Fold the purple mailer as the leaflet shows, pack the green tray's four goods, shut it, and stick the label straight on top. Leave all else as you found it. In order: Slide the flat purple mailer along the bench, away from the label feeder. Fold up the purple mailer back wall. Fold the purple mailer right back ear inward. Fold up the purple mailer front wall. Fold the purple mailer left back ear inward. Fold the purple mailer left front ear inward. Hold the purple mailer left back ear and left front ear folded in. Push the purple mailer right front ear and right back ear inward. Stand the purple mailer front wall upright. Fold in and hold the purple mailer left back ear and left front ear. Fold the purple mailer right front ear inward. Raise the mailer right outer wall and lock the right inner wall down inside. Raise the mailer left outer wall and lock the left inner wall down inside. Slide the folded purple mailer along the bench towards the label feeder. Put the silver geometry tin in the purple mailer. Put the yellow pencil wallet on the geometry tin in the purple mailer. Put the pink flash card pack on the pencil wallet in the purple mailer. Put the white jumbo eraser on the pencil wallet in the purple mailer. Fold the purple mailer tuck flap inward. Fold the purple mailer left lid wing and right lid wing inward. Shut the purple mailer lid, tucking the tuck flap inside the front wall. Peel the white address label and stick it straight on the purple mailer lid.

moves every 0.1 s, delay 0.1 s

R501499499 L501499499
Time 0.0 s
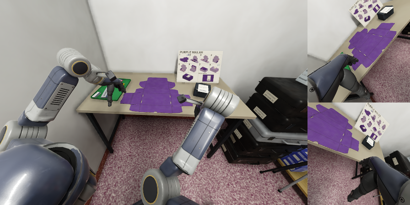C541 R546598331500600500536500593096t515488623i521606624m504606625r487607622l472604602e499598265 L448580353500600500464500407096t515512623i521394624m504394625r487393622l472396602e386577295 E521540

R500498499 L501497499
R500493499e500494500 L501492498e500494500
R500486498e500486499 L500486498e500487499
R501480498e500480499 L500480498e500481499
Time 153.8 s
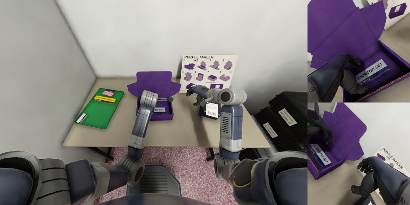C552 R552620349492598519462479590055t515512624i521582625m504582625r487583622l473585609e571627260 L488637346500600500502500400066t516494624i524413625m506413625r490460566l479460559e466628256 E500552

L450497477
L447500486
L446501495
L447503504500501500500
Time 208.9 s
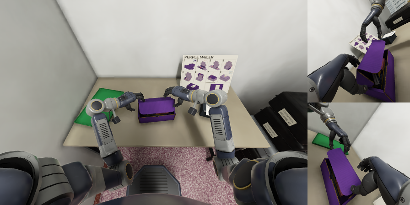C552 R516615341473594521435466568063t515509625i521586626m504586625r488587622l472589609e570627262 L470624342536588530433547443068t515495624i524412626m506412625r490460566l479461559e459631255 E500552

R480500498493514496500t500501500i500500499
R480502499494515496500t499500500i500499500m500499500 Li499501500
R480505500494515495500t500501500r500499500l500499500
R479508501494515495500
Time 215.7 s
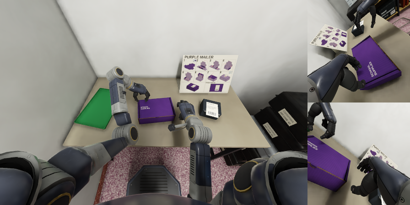C552 R533632334499590544496456590056t515511624i521582625m504582625r488583622l472585609e529628217 L474633358500600501402500481037t515478624i523427626m506426625r490460566l479461559e463613290 E500552

R519499496502504500500e505499495 Lm500502499r500500499
R538500492504508500500t500498500i500503500m500503500r500503500l500502500 Lt500492499i500504499m500504499r500499498l500500498
R546500490504509500500t500498500l500502500e495495490 Lt500499500i500501500m500501500r500499500l500501500
R548500490504509499500t500497500i500503500m500503500r500502500l501501500e500497492 Li500499500m500500501r500500501l500500501
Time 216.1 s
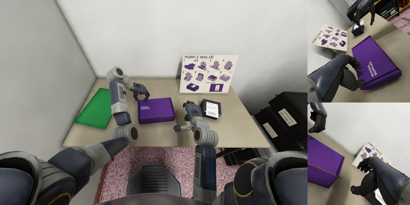C552 R547632332503588548505452588060t515510624i521585625m504585625r488586622l472587609e529626214 L474633358500600501402500481028t515474624i523431625m506431625r490459565l479461559e463613290 E500552

R548501490505509499500m500502500l500501500e504499494
R548502490505510499500t500497500i500502500m500502500r500502500e505500495 Li500499500
R547502491504510499500i500502500r500502500e503500499
R547503491504510500500t500497500i500503500m500503500r500503500l500503499
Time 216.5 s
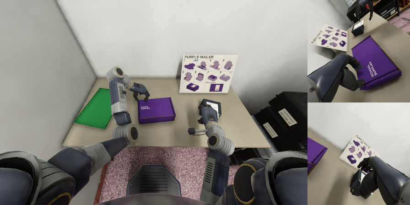C552 R568632328511584553516446583066t515507624i521587625m504587625r487588622l472588609e530626211 L474633358500600501402500481032t515476624i524430625m506430626r490460566l478461560e463613290 E500552

R548504490505510500500
R545504491504509499500
R527502494502506499500
R509500497
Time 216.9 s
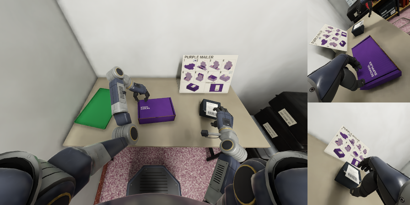C552 R586634325518581556526442577070t515505624i521589625m504590625r487590622l473591608e531627213 L474633358500600501402500481032t515476624i524430625m506430626r490460566l478461560e463613290 E500552

hold
hold
hold
hold
Rt500499500i500501500
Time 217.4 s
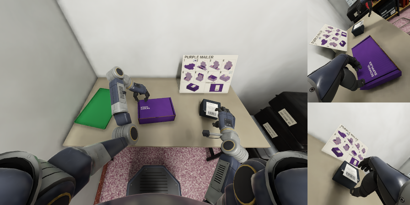C552 R586634325519581555526442577070t515505624i521589625m504590625r487590622l473591608e531627213 L474633358500600501402500481032t515476624i524430625m506430626r490460566l478461560e463613290 E500552

Rt500496501i501505501m501503501r500493499l500499501
Rt500490500i502511500m501508501r500471490l502483503
Rt500487499i502510500m502513500r502454467l506456491
Rt500488498i502510498m502513499r503462453l507449466
Rr502484460l503471451
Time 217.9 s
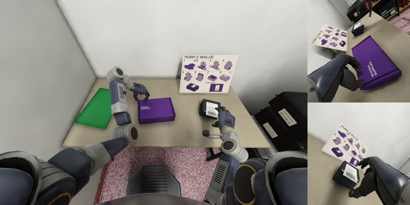C552 R586634325519581555526442577093t515493624i523602626m505600626r489548599l477556605e531626213 L474633358500600501402500481032t515476624i524430625m506430626r490460566l478461560e463613290 E500552

Rr501497479l500493465
Rl499503485
Rr500500498
R499501500504499499500t500514501i500487501m500491500r500500498l501500498
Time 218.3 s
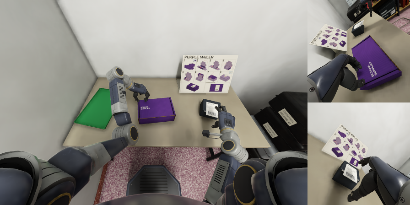C552 R586634325519581555526442577096t515488623i524606624m506606625r490540568l478539561e531626213 L474633358500600501402500481032t515476624i524430625m506430626r490460566l478461560e463613290 E500552

R498506500510499497500t500517501i500484501m500487500
R498508499512500496500t500515501i500486501m500487501l501500499
R500507498510500497500t500513500i500487500m500487500e520492478
R503509497506502498500t500514500i500488500m500488500e527493481
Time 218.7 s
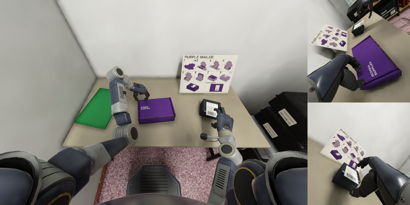C552 R585636326521573566523431569071t515505624i524589626m506592626r490540566l479539560e536623205 L474633358500600501402500481032t515476624i524430625m506430626r490460566l478461560e463613290 E500552

R504512496503503499500t500512500i500489500m500488500e541490479
R500506499507501498500t500511500i500488500m500488500e555486480
R498502502512499495500t500509500i500489500m500488500e559485487
R497504502514498495500t500508500i500494500m500489500
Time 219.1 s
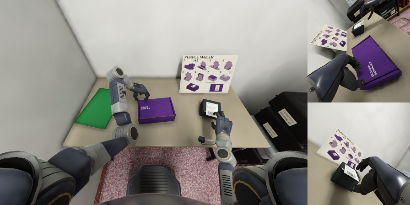C552 R587639326525565572522424562039t515520624i524573626m506576625r490540566l479539560e558617196 L474633358500600501402500481032t515476624i524430625m506430626r490460566l478461560e463613290 E500552

R499504500509499497500t500502500i500497500m500495500
Rm500499500
Rt501503499i499496499m500498499r500500499l500500499
Rt500502500i500499500m500499500l500500499
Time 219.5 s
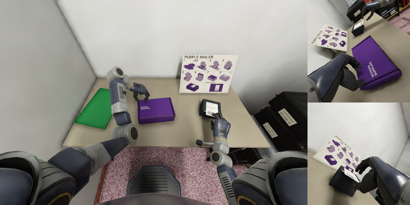C552 R586640326526556578518417554029t515524624i524568625m506569625r490540566l479539560e565616197 L474633358500600501402500481032t515476624i524430625m506430626r490460566l478461560e463613290 E500552

Rt500503500i500499500m500498500
R499499500501500500500t500506499i500497499m500497499r500501498l500500498
R500503502503500499500t500499500i500501500m500499500r500500501l500500501
R501510505507500497500t500498500m500501500r500500501l500500501
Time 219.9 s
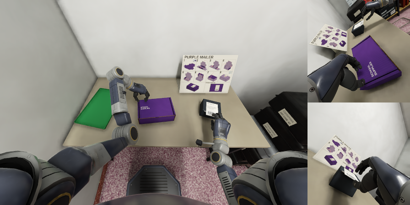C552 R586640327526556579518417553021t515529624i524565625m506566625r490540565l479539558e566616197 L474633358500600501402500481032t515476624i524430625m506430626r490460566l478461560e463613290 E500552

R502513508509501497500t500497501
R503511511508500497500
R504507513506500498500
R505503515
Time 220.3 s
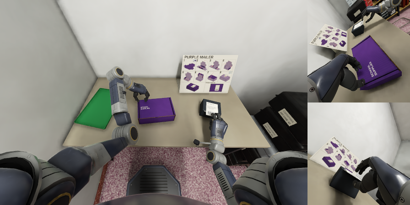C552 R588645331528545585514411543026t515526624i524567625m506567625r490540566l479539559e569620205 L474633358500600501402500481032t515476624i524430625m506430626r490460566l478461560e463613290 E500552

R504500512
R501499505
hold
hold
